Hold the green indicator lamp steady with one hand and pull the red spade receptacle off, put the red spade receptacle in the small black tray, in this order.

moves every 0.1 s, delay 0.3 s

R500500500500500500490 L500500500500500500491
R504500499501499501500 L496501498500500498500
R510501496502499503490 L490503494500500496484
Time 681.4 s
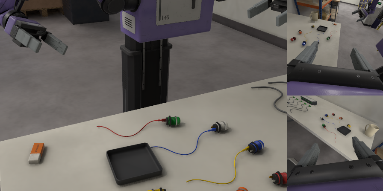C529 R443572435579533448460463416094e459494465 L589555459417532454453502588094e647515564

R522503491504497506500 L478508486499501491500
R535505485506495509490 L465513477499502486492
R547506481508493512500e565501493 L455518470499503481500
R553508478510493513491e575505496 L449521465499503478491
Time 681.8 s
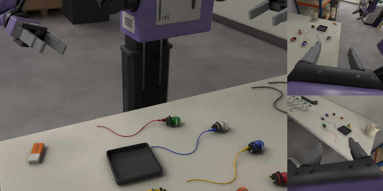C529 R445572435579535449461463416074e460494464 L587556458418534454453503588076e647514563

R556510478511492514500e578509501 L447523464498503476500
R557511478511492514490e575511508 L446523463498502476491
R557512479510492515500e571514513 L446524464498502476500
R556513479510492515490e566516516 L447526464498502476492
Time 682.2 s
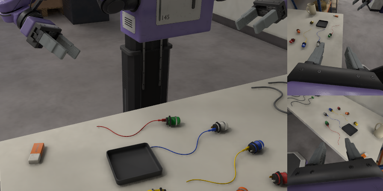C529 R459574428577549458472467410055e478494462 L573561449424549456457513589059e639506551

R555515479510492515500e561519518 L448528464498502476500
R555517479510492514500e550516520 L449530463498502476500
R544514484508494512500e534510517 L459525470498502480500e434497465
R528509490505496507500 L474516481e466503478
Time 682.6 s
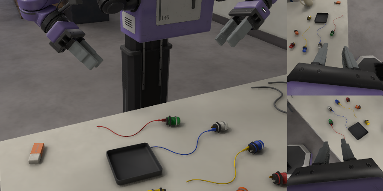C529 R476578421571565471485475405035e501498464 L556569438438566457465526590042e621497534

Le497507489
Le514510495
R502499500 Le521511497
Le522513497
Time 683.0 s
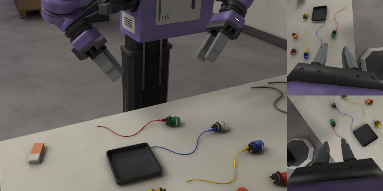C529 R489582416564575482494482402035e514502469 L544577430451576458473533590042e600495522

Re494493503 Le519511497
Re482482506
Re470472510
Re460467513
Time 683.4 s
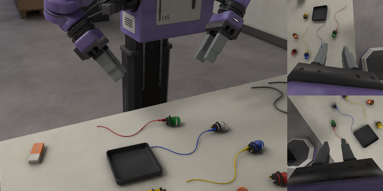C529 R490582416564575483494482402035e514502470 L543577429452576457473534590042e605498520

Re455467515
R504502498501499502490e459473513 L496503497500500497500
R519509493504497506500e481487507 L484514487499501491500
R530515489506495509500e502499501 L475522480499502486500e456506477
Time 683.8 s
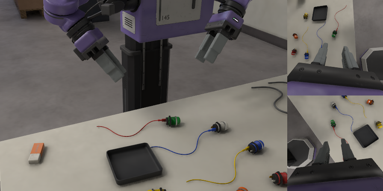C529 R490582416564575482494482402035e507495472 L544577429452576457473534590042e607500520

R527514490505496508500 L477520481499502488500e468511477
L486513488e492514484
Le512515490
Le521517493
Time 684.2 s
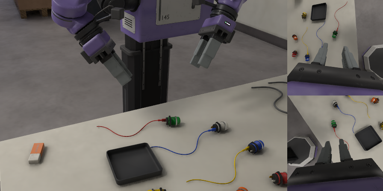C529 R494584414561578486497485401025e499490475 L540580427457579457477536590042e601500517

L500498501e524519493
R504503499501499501490 L497504497500500498500e516521490
R516514495504497505500 L487518487500500491500e488520482
R527526492507495509500 L479532479499501485500e461520475
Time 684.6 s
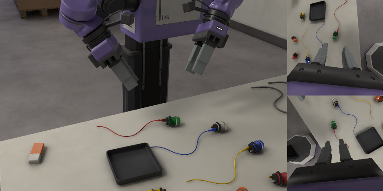C529 R498587412558581490499488401025e501491474 L536583424461581457480538590042e600505512

R530534492508494511500e522521485 L476540477499502482500e447521474
R525536494507495511500e514518484 L480541479498502483500e452522478
R517530497505496508500 L487532485498501487500e465519485
R510520500503497505500 L494523492498501491500
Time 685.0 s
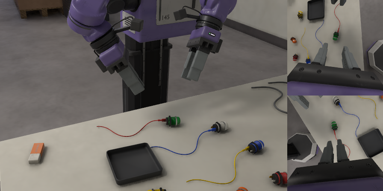C529 R503591411553584495503492400015e504493473 L533588420469585457484540590042e600511507

R505511501502498503500 L498512497
hold
L500502499500500499500
R500500500
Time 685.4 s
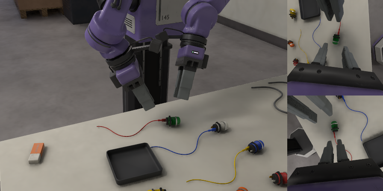C529 R508600409546589503508499400015e508498468 L528599416480587456491543590042e587518502

hold
hold
hold
L500500501e506505498
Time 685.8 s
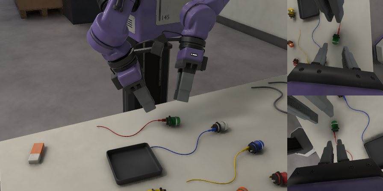C529 R509601410545589504509500400015e508499468 L528600415481588456492544590042e586519501

Le515513495
Le523522493
Le526529492
Le526534492
L500500499500500500491e522537492
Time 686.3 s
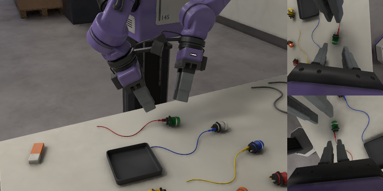C529 R508601410545589504509500400015e508499468 L528600416481588456492544590042e587520501

R501503500 L498503497e512529494
R502507500 L496507495e501522494
R505512501 L491514492e490518494
R506515501 L489518490e484518493
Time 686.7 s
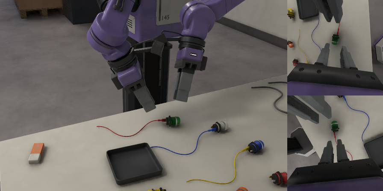C529 R509601410545589504509500400015e508499468 L528600416481588456493543590033e595530498

R507517501 L488521489e482518494
R508517501 L490520489e485521495
R508517501 L493518491e488519496
R508516501 L496515493e491515497
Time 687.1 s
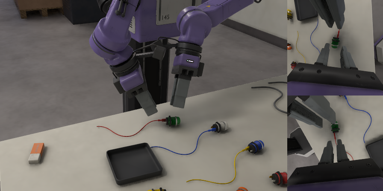C529 R510605410545589504509500400015e509500467 L525604413481588456493543590033e594537496

R507514501 L497511495e494510499
R505510500 L498507496e495507499
R504508501 L499504498
hold
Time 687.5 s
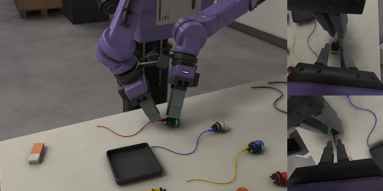C529 R512610410545589504509500400015e510503465 L523610410481588456493543590033e589543495

hold
hold
L500500500500499500467
hold
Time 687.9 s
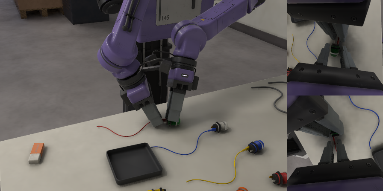C529 R514612410545589504509500400015e511505464 L523611410481588456493543590033e588544495

hold
R500500500
R500500500500500500485
hold
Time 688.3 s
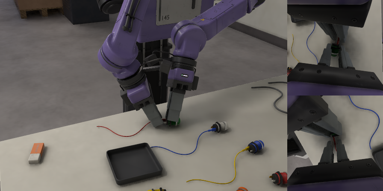C529 R514613410545589504509500400015e511505464 L523611410481588456492543590024e588544495

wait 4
R497500500
R493500500
R490500499
R487499499
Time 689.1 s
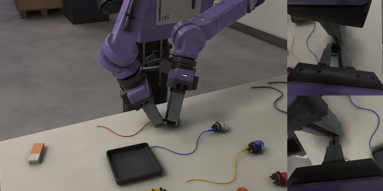C529 R514613410545589504509500400003e511505463 L523611410481588456492543590024e588544495

R486499498 L503500500500500499500
R486499498
R486500497
R485500497
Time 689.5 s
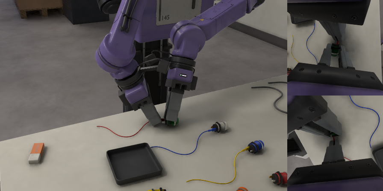C529 R512612410546589504509500400003e510505463 L521611410480587456492543590024e588545495

hold
hold
hold
hold
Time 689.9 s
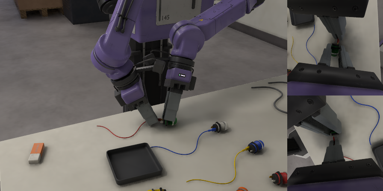C529 R509612410546589504509500400003e508504462 L522611410480587456492544590024e588545495

R495493499 L500500500500500500510
R491485496 L500499500500500500509
R488468489500503500500e494488508 L501495503
R489453481500506500500e493483512 L503488506
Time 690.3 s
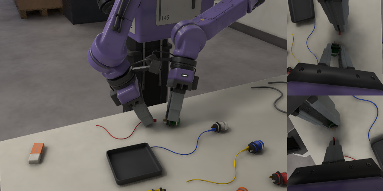C529 R508612409545589504509500400003e508504461 L523611410481588456492543590024e588544495

R493441475500510500500e493481517 L505476513
R498435472500512500500e492480518 L509466519
R501433470500514500500e492482518 L513459524
R503433468500515500500e492485515 L518458528
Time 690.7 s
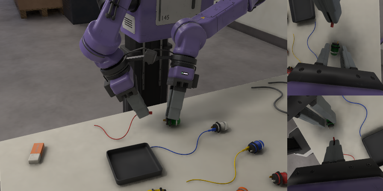C529 R504603406545589502505500400003e506501463 L523609411482588456492543590033e589543495

R503435463500515500500e491490509 L523460531
R502440458500515500500e490495500 L526464532
R499453448500515500500e487504485 L526468530
R496471441499515500500e485514472 L524474526
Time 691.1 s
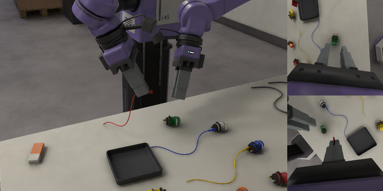C529 R504582396545589495490500401003e504495469 L527597418481588455492544589033e597534497

R495501442499515500500e489523465 L518481520
R495530449499515499500e495529465 L512487513
R496553465499513499500e502531469 L506492508
R497565479499509499500e505530475
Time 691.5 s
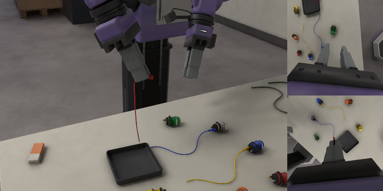C529 R503567380543589489474500403003e500496466 L536587427481587455492544589033e608525503

R498565491499505500500e506526480
R499559497e506523484 L501500501
R500545500
R500532501
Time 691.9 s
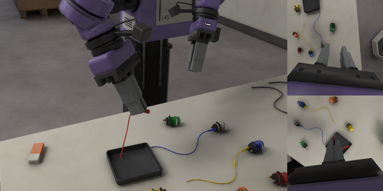C529 R502582369542589483462500407003e499505456 L538584429481588456492544590033e612522506

R500518501
hold
hold
hold
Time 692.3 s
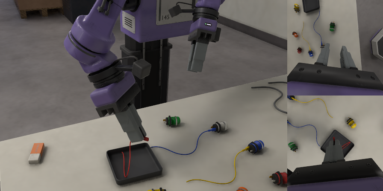C529 R502596368542589482461500408003e500511451 L538585429481588456492543590033e612522506

hold
R499506500
R499513500
R499522501
R499529500
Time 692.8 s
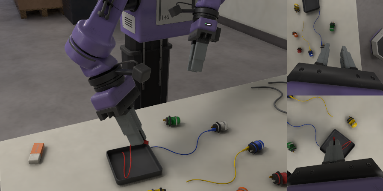C529 R502597369542589482461500408003e500512451 L538584429481588456492543590033e612522506

R499530500
R499527500
R500519500e502511495
R500513501
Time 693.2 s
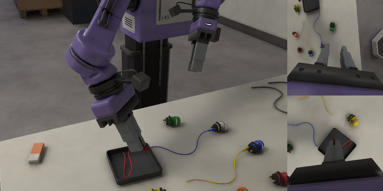C529 R502603369542589482461500408003e500514449 L538584430481588456492543590033e612522506

hold
hold
hold
R500501500
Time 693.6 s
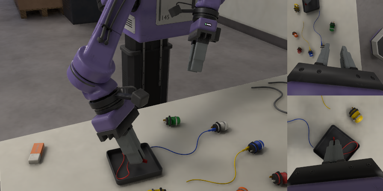C529 R501610369542589482461500408003e500518447 L538585429481588456492543590033e612522506

hold
hold
R500500500500500500517
hold
hold
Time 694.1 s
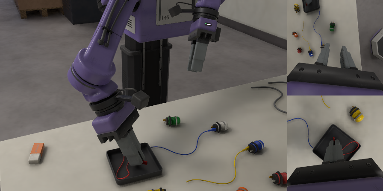C529 R501611369542589482461500408003e500519447 L538584429481588456492543590033e612522506

hold
R500496500
R500489500
R499477501
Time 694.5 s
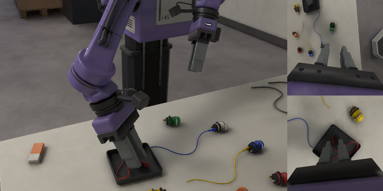C529 R501611369542589482461500408020e500519447 L538584429481588456492543590033e612522506

R497462502
R492450504e498475515
R487444506e496472517
R484444507e494473517
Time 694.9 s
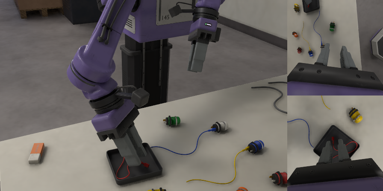C529 R501609369542589482461500408020e500517448 L538585429481588456492543590033e612522506

R484450507e492476515
R486460506
R489471504
R493481502
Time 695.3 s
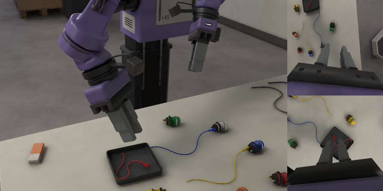C529 R498593370542589482461499408020e499509453 L538584430481588456492543590033e612522506

hold
hold
hold
hold
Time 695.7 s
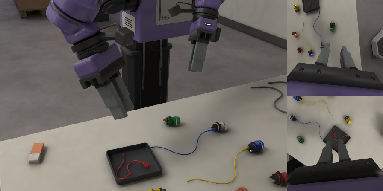C529 R494582372542589482461500408020e497503456 L538584430481588456492543590033e612522506

hold
hold
hold
hold
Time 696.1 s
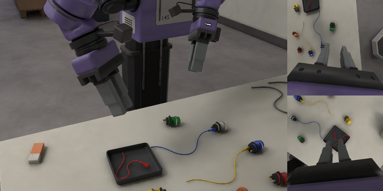C529 R494581372542589482461500408020e496503456 L538584429481588456492543590033e612522506

hold
hold
hold
hold
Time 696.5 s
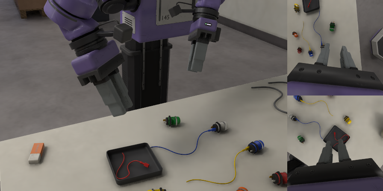C529 R494581372542589482461500408020e496503456 L538584429481588456492543590033e612522506

hold
hold
hold
hold
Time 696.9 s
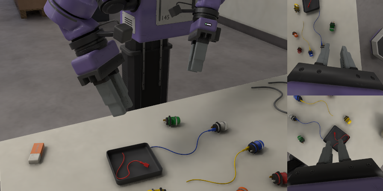C529 R494581372542589482461500408020e496503456 L538584429481588456492543590033e612522506

done
